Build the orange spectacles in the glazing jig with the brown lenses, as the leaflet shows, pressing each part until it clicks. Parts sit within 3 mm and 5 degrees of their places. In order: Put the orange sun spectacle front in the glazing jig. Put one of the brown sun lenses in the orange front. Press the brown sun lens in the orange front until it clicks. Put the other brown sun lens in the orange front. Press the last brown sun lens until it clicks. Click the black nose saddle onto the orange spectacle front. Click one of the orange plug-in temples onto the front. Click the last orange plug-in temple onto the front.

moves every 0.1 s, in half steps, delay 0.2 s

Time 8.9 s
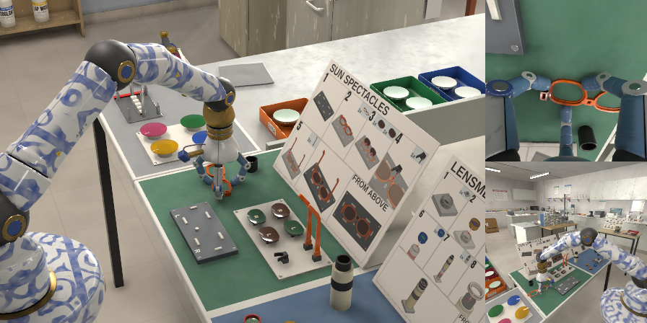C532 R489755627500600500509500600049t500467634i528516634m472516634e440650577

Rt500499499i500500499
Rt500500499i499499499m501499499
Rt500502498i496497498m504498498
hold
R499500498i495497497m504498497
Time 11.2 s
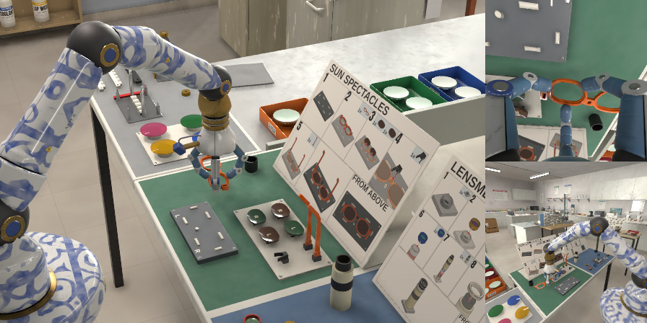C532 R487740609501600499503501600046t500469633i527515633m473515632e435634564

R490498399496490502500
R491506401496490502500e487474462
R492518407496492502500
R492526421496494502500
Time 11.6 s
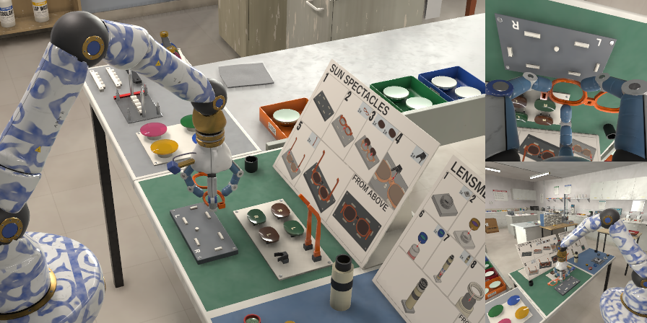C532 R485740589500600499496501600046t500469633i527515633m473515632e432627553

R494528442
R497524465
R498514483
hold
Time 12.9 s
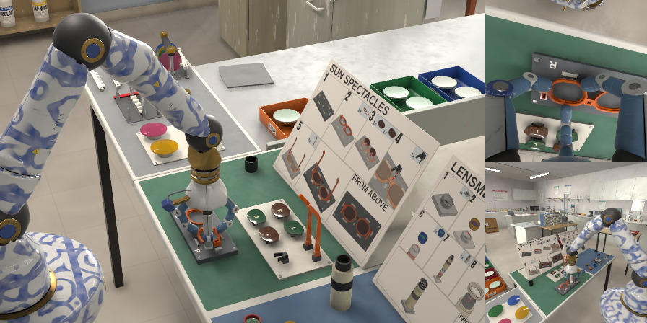C532 R483751575500600497494503600046t500469633i527515633m473515632e435627551

Rt500503498i495499498m504499499
hold
hold
Rt500501499i497499499m502499500
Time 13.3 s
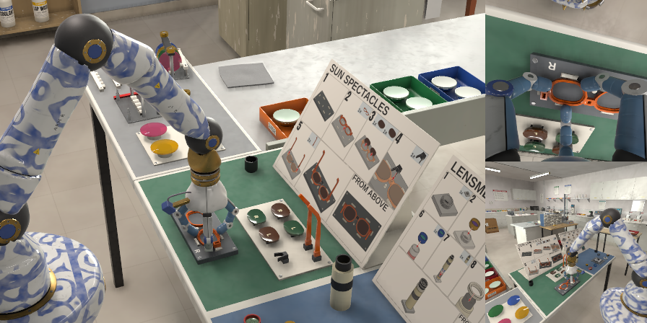C532 R483751575500600497494503600046t500469633i527515633m473515632e435628551

R500500500t500500501i500499500m501500500
Rt500499501i501500501m499500501
Rt500498502i502501501m498501502
Ri502501502
hold
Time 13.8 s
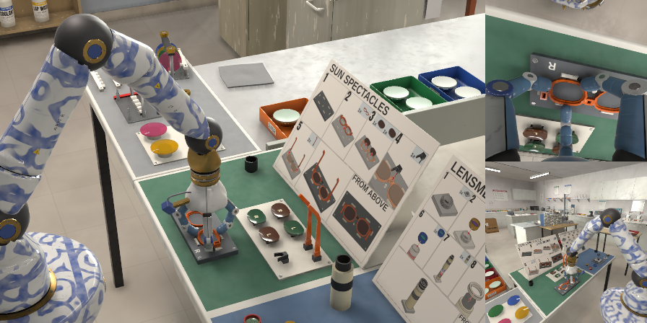C532 R483751575500600497494503600046t500469633i527515633m473515632e435628551

R500500500t500500501m498502503
Rm497502503
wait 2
Rm496503503
hold
Rm495503503
hold
R500500500
R500496500m494504503
R501490502
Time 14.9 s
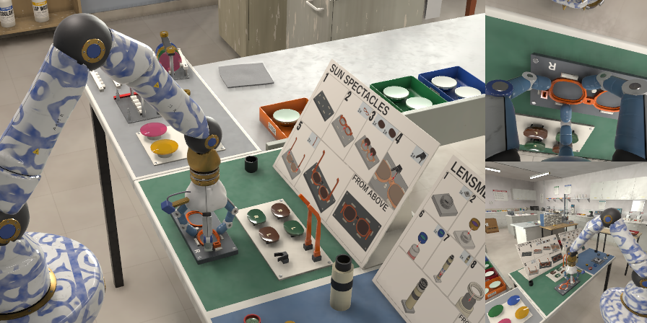C532 R482751575500600497494503600049t500468635i529516635m473515634e435627551

R501484502m496503502
R507476501502496499500t500499500i501501501m500500501
R520470499504492495500m502499499
R534472500507486487500i500501501m503498499
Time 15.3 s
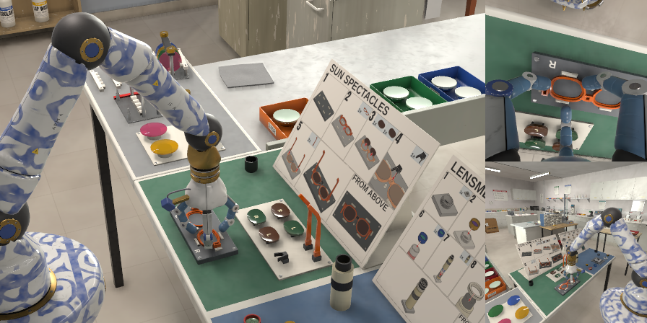C532 R483749575500600497494503600053t500468635i529516635m468519636e434626550

R546478501512480480500t500499500
R553484501515476476500
R562488501512472476500
R567494503503470485500
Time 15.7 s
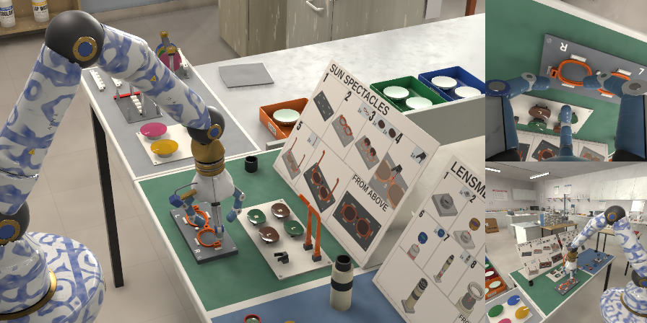C532 R489744576508600502485499599052t500467635i530517636m470517636e432624547

R573498505496470500500
R574504506489472513500
R568510505484476522500
R556516504486482521500
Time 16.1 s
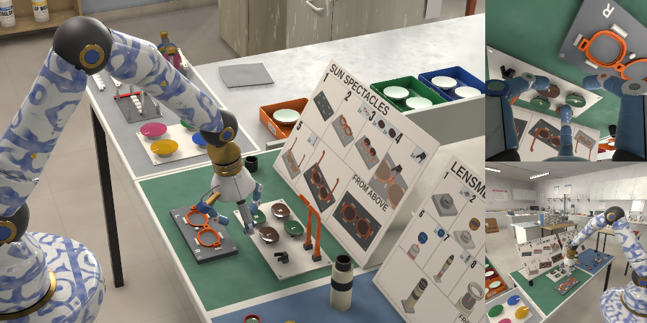C532 R503742576516598508464498593052t500466635i530517636m470517636e438627544

R545522503492490515500
R528520501498496508500
R512510501
hold
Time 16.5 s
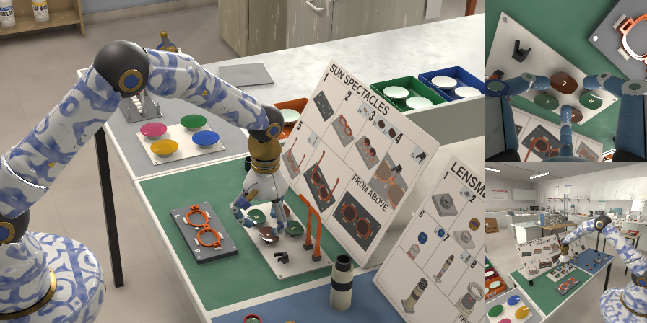C532 R515746577500600500452500588052t500466635i530517636m470517636e453641547

hold
R500500500
R500506500t500502498
R499518498500502500500t500503500i496498499m504498499
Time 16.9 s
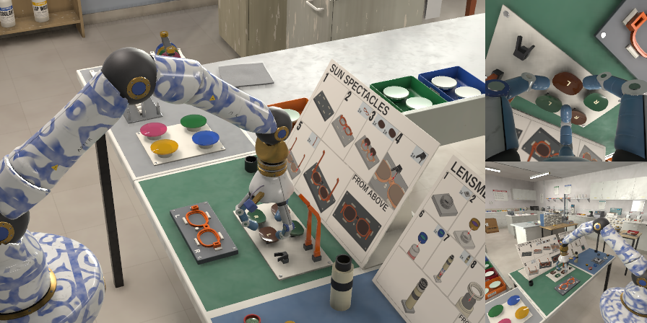C532 R516746577500600501452499588052t500466635i530517636m470517636e454641547

R498524496t500501499i498499497m502499497
R499522498t500500501i499499500m501499500
R499514498t500502499i497498499m503498499
Rt500501499i501500500m499500500
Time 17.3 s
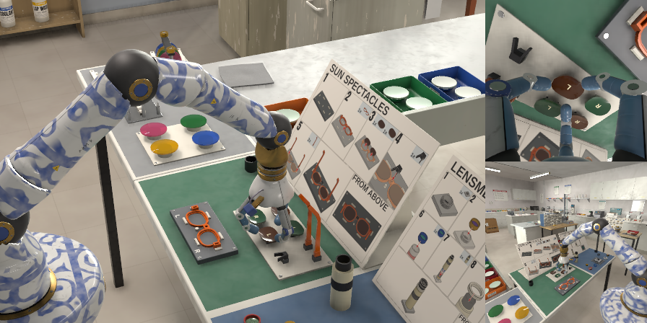C532 R516750576500600500452499588047t500468634i527516634m473516634e455643547

R500502500t500501499i498499498m502499498
Rt500501500i497498498m503498498
Rt500499500i500500499m500501499
Rt500503498i497499498m503499498
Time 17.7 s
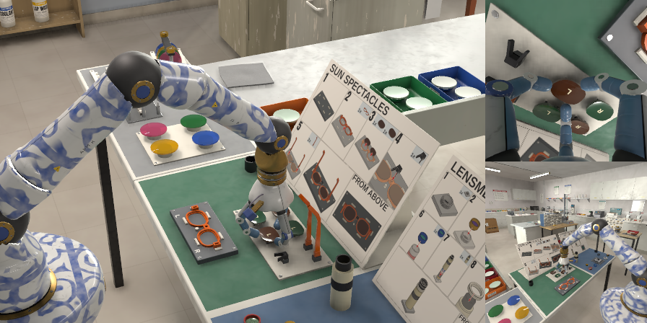C532 R516751576500600500452500588045t500469633i526515633m474515633e455643547

Rt500503499i496497500m504498500
Ri496498500
Ri500500501m500500501
Rt500503499i497499498m503499498
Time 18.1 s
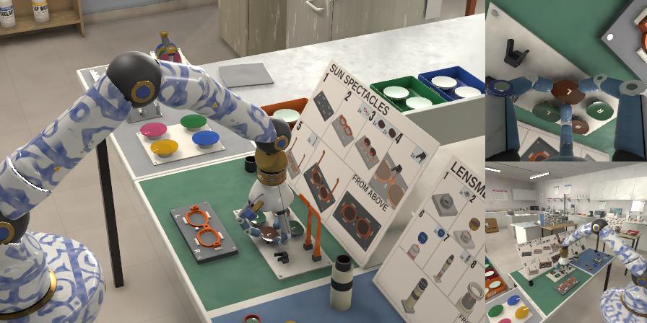C532 R516751576500600501452500588040t500471632i524514632m476514632e455643547

Rt500504498i495498497m505498497
R500500500
R500496500
R500492500t500503499
R500488500
R500484500
